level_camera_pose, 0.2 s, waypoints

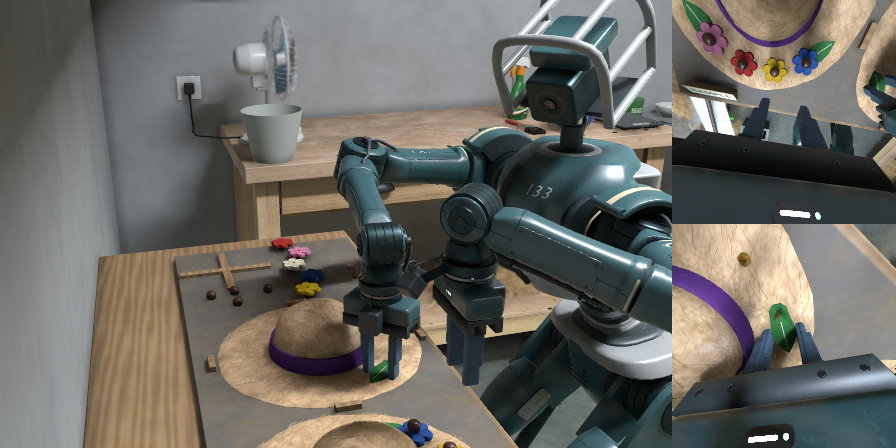R 61 611 1023, 0 100 -1, 86 0 -51, 34. L 155 499 838, -1 100 1, -25 -1 97, 40. Base. Camera 639, -1 34 94, 100 2 0
R515653506500600499586500449034 L539625460499600501475499597040 B500500500

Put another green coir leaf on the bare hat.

R515653506500600499586500449046
